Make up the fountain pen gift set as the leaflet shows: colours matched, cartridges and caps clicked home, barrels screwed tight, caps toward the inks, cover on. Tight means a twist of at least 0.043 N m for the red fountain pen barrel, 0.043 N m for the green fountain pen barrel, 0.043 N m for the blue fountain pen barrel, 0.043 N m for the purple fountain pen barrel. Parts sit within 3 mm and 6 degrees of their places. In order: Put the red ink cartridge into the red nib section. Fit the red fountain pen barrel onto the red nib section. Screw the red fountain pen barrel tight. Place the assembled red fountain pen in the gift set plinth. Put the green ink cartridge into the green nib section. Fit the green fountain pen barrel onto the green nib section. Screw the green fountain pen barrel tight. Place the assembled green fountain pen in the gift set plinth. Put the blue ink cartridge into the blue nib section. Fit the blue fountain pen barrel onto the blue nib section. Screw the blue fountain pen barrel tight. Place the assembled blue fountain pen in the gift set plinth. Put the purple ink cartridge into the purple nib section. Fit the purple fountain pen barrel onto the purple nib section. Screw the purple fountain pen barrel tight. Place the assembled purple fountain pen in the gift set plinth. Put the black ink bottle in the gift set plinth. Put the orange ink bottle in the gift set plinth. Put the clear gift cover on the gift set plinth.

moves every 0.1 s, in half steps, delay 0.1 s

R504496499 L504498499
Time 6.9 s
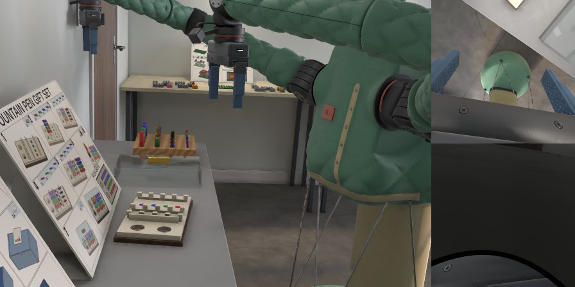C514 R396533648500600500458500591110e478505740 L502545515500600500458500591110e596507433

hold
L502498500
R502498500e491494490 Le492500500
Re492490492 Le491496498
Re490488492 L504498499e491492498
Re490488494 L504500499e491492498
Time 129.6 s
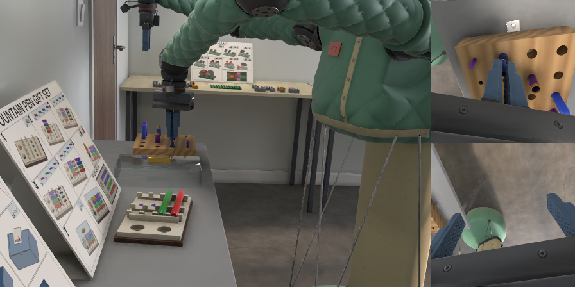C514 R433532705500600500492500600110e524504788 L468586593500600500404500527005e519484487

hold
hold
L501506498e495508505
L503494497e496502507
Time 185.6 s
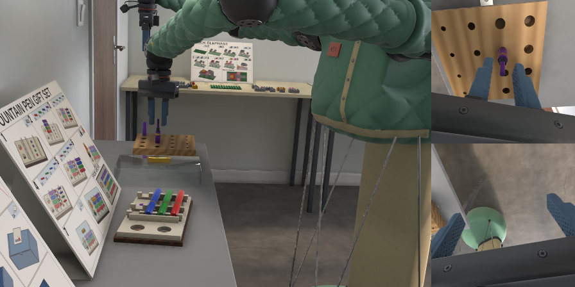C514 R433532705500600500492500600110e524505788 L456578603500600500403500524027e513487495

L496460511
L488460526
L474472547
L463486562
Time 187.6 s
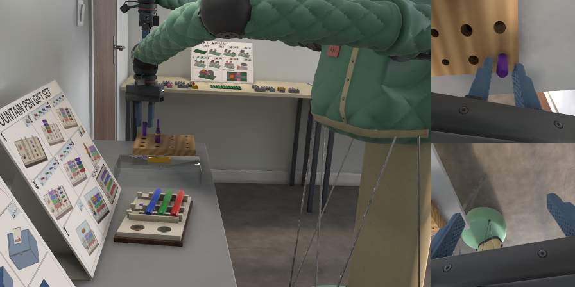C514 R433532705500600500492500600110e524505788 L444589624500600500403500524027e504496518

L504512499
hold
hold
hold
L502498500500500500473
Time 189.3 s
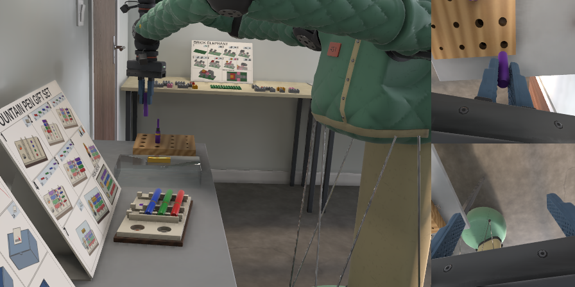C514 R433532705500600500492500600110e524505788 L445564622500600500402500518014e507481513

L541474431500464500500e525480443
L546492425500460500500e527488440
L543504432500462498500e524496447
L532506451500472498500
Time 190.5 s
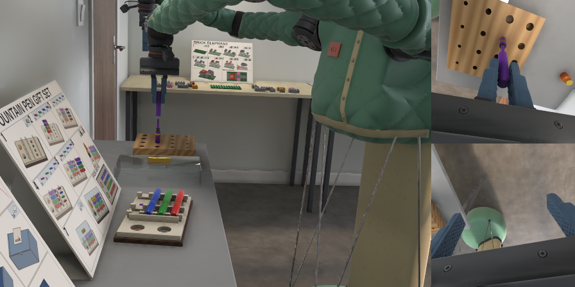C514 R433532705500600500492500600110e524505788 L456563603500600500401500483014e516476495

L502526500
L502536500
L502538500
L501530498500502500500
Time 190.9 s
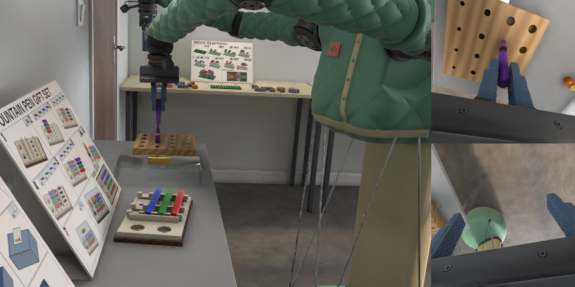C514 R433532705500600500492500600110e524505788 L456571603500600500401500483014e514481495

L504520499500518500500e491518513
L504512499500540502500
L504508499500570500500
L504508499500596500500e493528506
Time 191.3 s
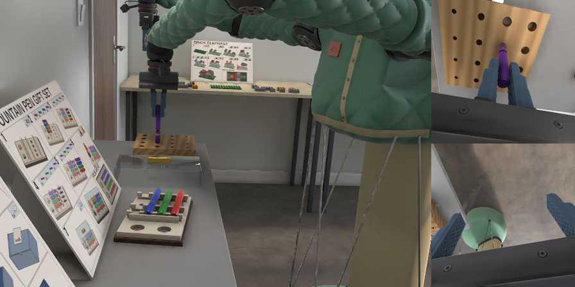C514 R433532705500600500492500600110e524505788 L456573603500600500401500513014e514483495

L502508500500608500500e493528506
L502508500500610498500e493528506
L503508497500610498500e495526503
L503508497500610500500e495522505
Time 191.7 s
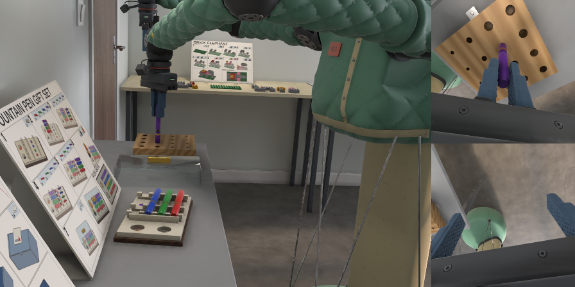C514 R433532705500600500492500600110e524504788 L456573603500600500442500581014e514486495

L506508499500612500500e494524508
L506508499500612500500e492526510
L503508497500610500500e492524510
L503508497500612498500e492524510
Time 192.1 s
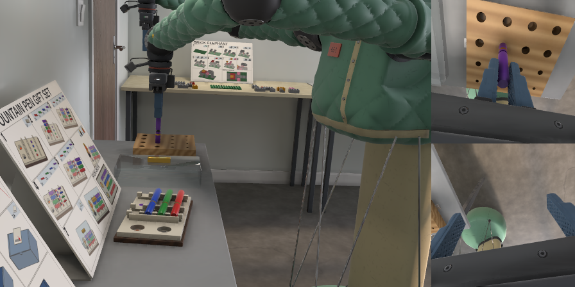C514 R433532705500600500492500600110e524505788 L456573603500600500521500598014e514488494

L503508497500610500500e492522510
L504508499498612500500e494520508
L504508499498612500500e494522508
L503508497498612500500e494522508
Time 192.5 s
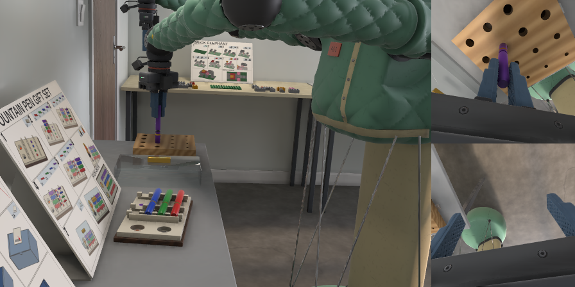C514 R433532705500600500492500600110e524505788 L456573603500600500586500551014e514490493

L503508497500612500500e494516510
L503508497500610500500e494516510
L503506497498614500500e494518510
L504506499498612500500
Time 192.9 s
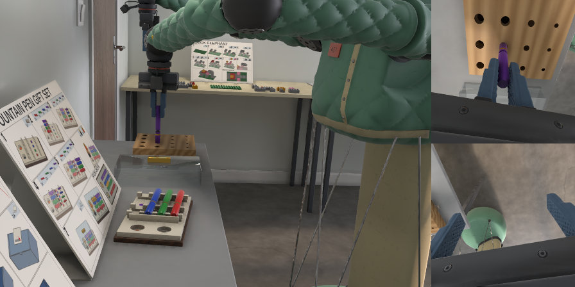C514 R433532705500600500492500600110e524505788 L456573603500600501596500471014e514492493

L504508499498612500500e493518512
L503506497500612502500e493514512
L503506497500612502500
L501506498500610502500e493516512
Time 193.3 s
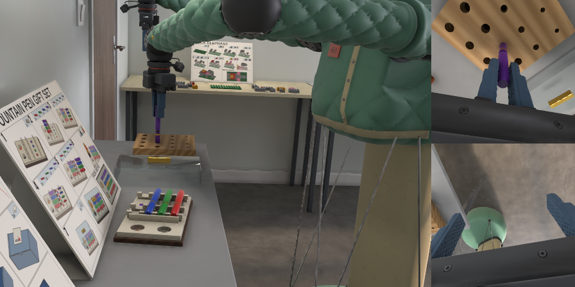C514 R433532705500600500492500600110e524505788 L456573603500600500553500415014e514493493

L502506500498610500500
L502506500498612500500e493514512
L502506500500612502500
L504506499502608501500e496512507
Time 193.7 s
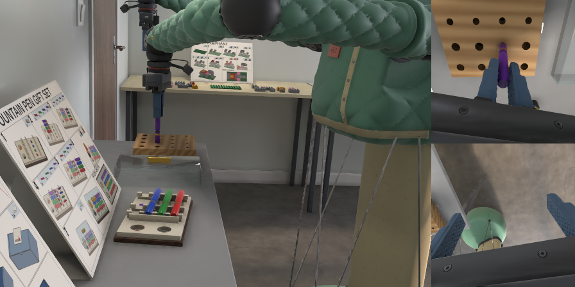C514 R433532705500600500492500600110e524505788 L456573603500600500464500407014e514495493

L504504499500606502500
L502502500500576502500
L502496500500536500500
hold
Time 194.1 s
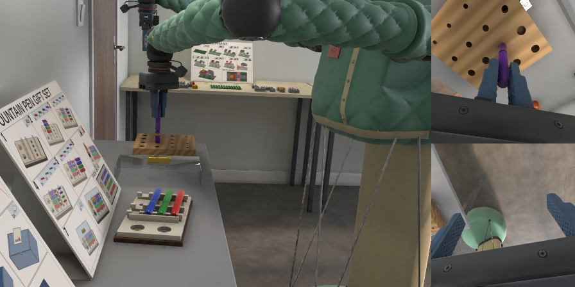C514 R433532705500600500492500600110e524505788 L456573603500600500422500438014e514495492

L504496499500504502500
hold
hold
L502494500500498500510
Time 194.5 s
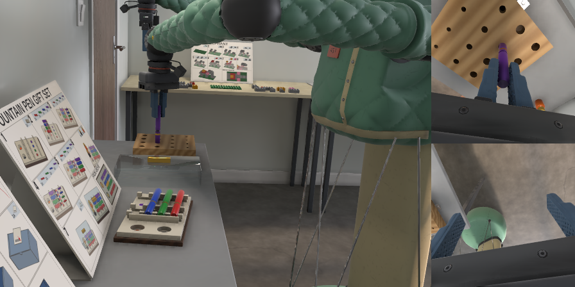C514 R433532705500600500492500600110e524505788 L456573603500600500419500441014e514495492

L502494500500490500507
L502496500500466500500
L502496500500438500500e496500507
L504496499500414500500
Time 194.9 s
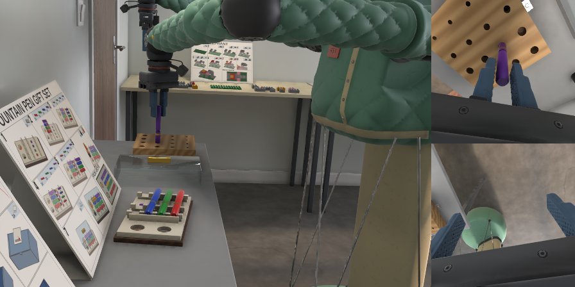C514 R433532705500600500492500600110e524505788 L456573603500600500437500422021e514494492

L504496499500398500500e495498512
L504500499500390500500
L502496500500388500500e494504510
L502496500500390500500
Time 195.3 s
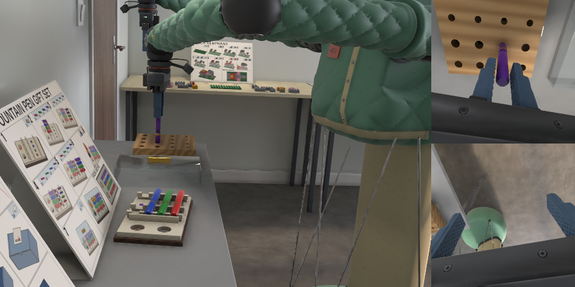C514 R433532705500600500492500600110e524505788 L456573603500600500512500401021e514493492

L502498500500390500500e493496514
L504500499500390500500
L502496500498390500500
L502496500498388500500e493498514
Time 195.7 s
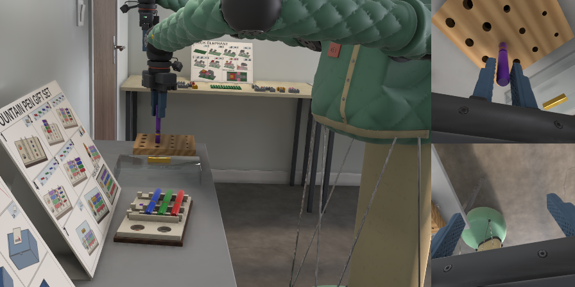C514 R433532705500600500492500600110e524505788 L456573603500600500574500433021e514492493

L502498500500386500500
L503496497500390500500e496500507
L503498497500390500500
L504498499500388500500e493496514
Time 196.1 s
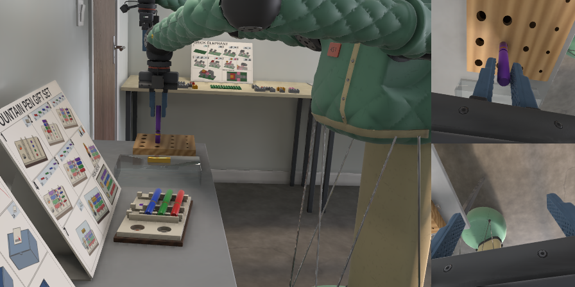C514 R433532705500600500492500600110e524504788 L456573603500600500598500521021e514490493

L504500499500388500500
L502496500500388500500
L502496500500390500500e493498514
L502498500500390500500
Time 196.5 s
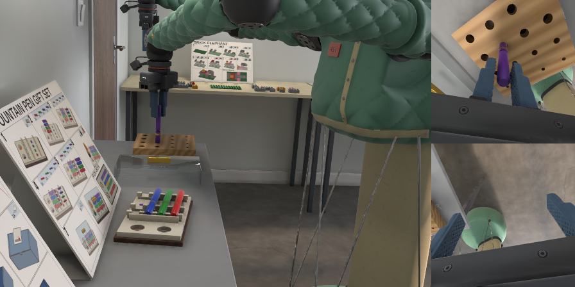C514 R433532705500600500492500600110e524505788 L456573603500600500558500582021e514489494

L502496500500390500500e495494512
L504498499500390500500
L504496499500388500500e495496512
L503500497500388500500
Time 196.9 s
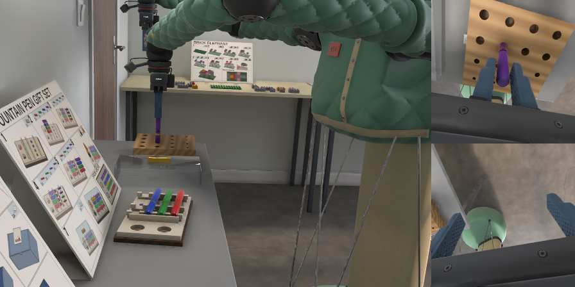C514 R433532705500600500492500600110e524505788 L457573603501600500469500595021e514485495

L501498498500390500500e494492516
L502496500500388500500
L502494500500388502500
L504498499500390500500e493496514
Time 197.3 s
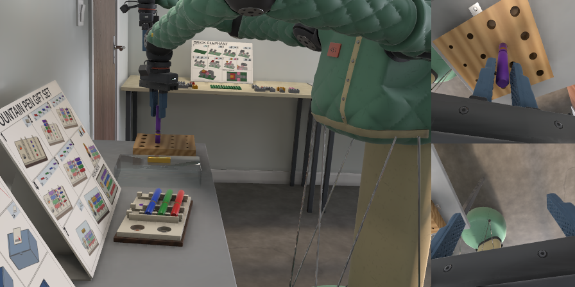C514 R433532705500600500492500600110e524505788 L456573603500600500409500540021e514482495

L504498499500404500500
L502498500500422500500
L502498500500450500500
hold
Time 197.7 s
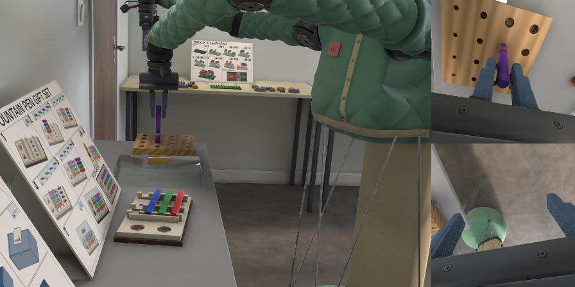C514 R433532705500600500492500600110e524505788 L456573603500600500401500483021e514480496

hold
L504496499500500500479
hold
hold
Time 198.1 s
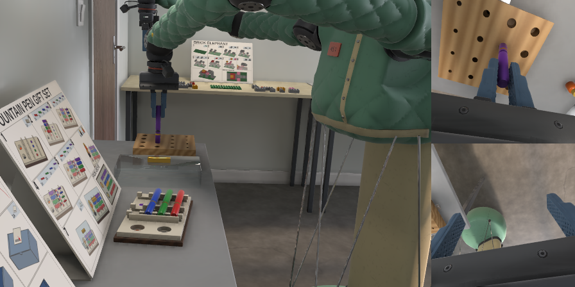C514 R433532705500600500492500600110e524505788 L456573603501600500402501482014e514480496

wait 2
L502500500500502502500
L502504500500506502500e493508512
L502506500500536500500e493510512
L502508500500572500500
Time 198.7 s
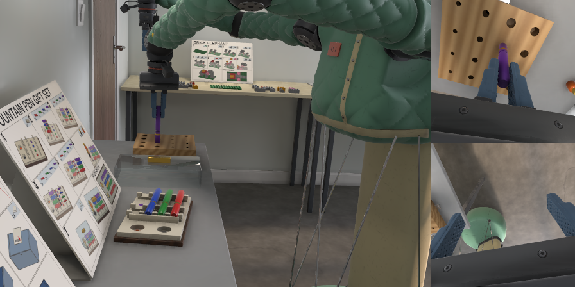C514 R433532705500600500492500600110e524505788 L456573603500600500401500487014e514480496

L504508499500596500500
L503508497500608500500e493532504
L503508497500612500500e493526506
L504508499500612500500e493526506
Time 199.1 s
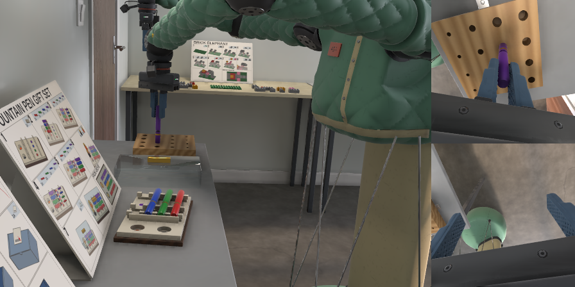C514 R433532705500600500492500600110e524505788 L456574603500600500412500547014e514483496

L504508499500614500500e493528506
L503508497500614500500e493528506
L503508497500614500500e495528503
L503508497500614500500e494524508
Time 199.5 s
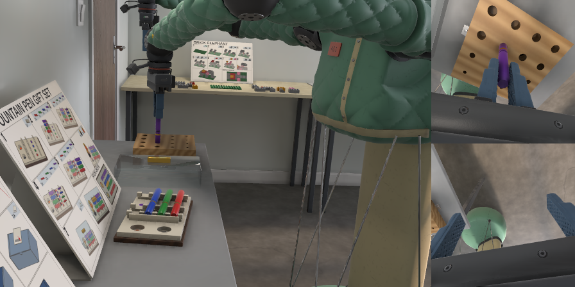C514 R433532705500600500492500600110e524505788 L456574603500600500476500597014e514485495

L503508497500612500500e494524508
L503508497500614500500e494524508
L503508497500614500500e492524510
L504508499500614500500e492524510
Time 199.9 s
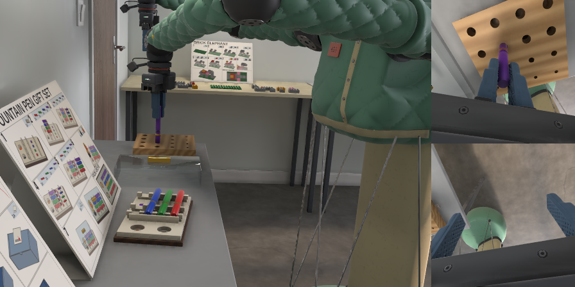C514 R433532705500600500492500600110e524505788 L456574603500600500565500576014e514488494

L504508499500612500500e494522508
L503508497500610500500e494522508
L503508497500606500500e494524508
L503508497500606500500e495522505
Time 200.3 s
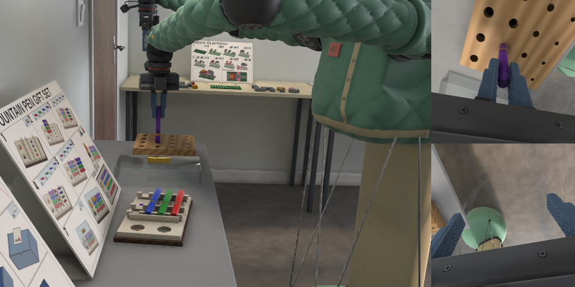C514 R433532705500600500492500600110e524505788 L456574603500600500600500504014e514490493

L503508497500608500500e495520505
L504508499500608500500e494518510
L504508499500608502500e494516510
L504506499500610502500e494520510
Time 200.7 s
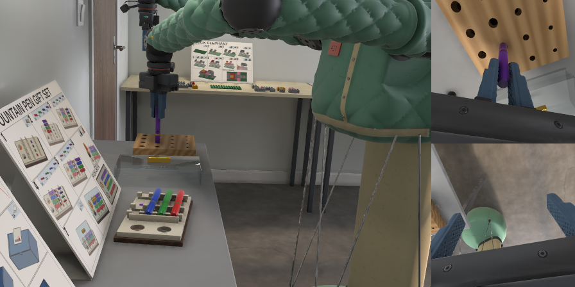C514 R433533705500600500492500600110e524505788 L456574603500600500573500432014e514492493

L503508497500608500500
L503508497500610500500e495520505
L503506497500606500500e493514512
L504508499500606500500
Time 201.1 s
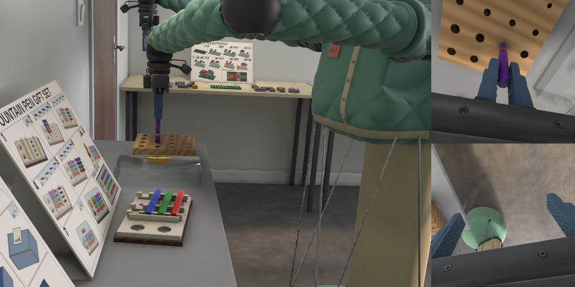C514 R433532705500600500492500600110e524504788 L456574603500600500501500400014e514493493

L504506499500606502500e494516510
L504506499500604500500
L504504499500592500500
L503498497500556500500
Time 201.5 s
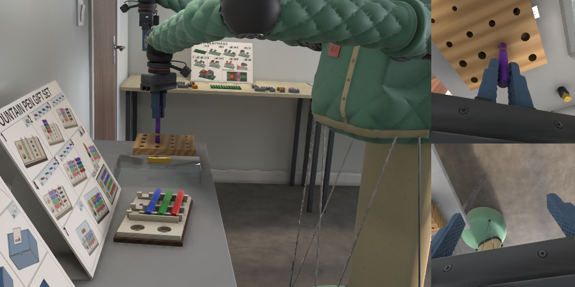C514 R433532705500600500492500600110e524505788 L456574603500600500438500422014e514494493

L503496497500522500500
L504496499500508500500
hold
hold
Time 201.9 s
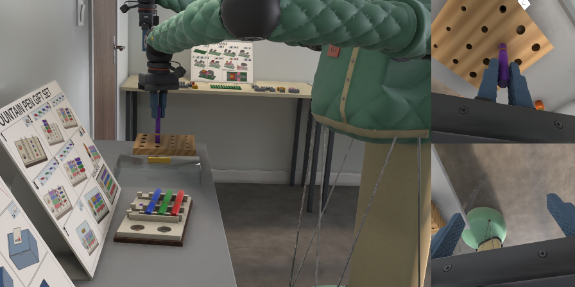C514 R433532705500600500492500600110e524505788 L456574603500600500420500440014e514495492

hold
L502496500500498500510
L502496500500490500507e495498512
L502494500500466500500
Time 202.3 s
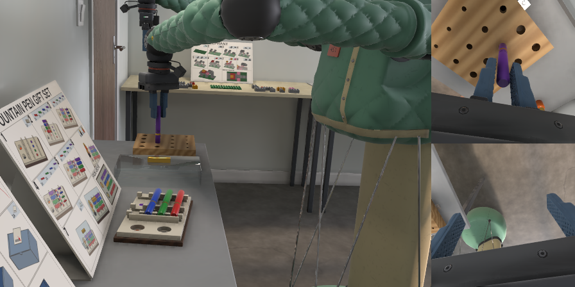C514 R433532705500600500492500600110e524505788 L456574603500600500420500439024e514495492

L502494500500438502500
L501494498500414502500e494502510
L503498497500398500500
L504498499500388500500e494500510
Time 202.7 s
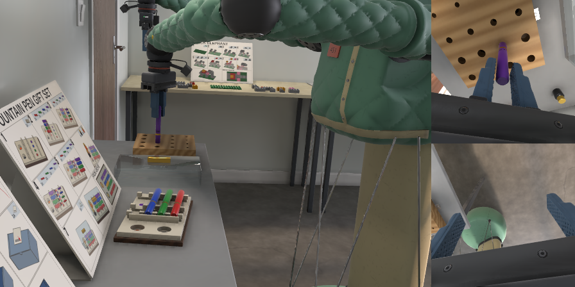C514 R433532705500600500492500600110e524505788 L456573603500600500470500405021e514493492

L504500499500388500500
L502496500500388500500e493500514
L502500500500388500500
L502496500500390500500e495496512
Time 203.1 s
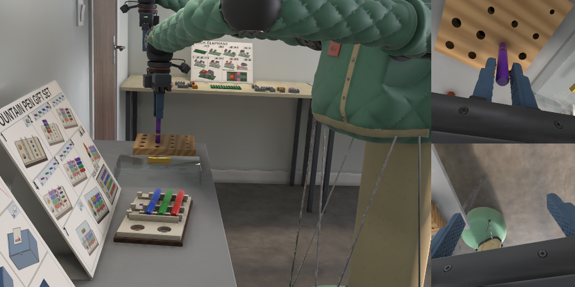C514 R433532705500600500492500600110e524505788 L456574603500600500551500414021e514492493

L502496500500390500500
L504496499500388500500
L504498499500388500500e493500514
L501498498500390500500
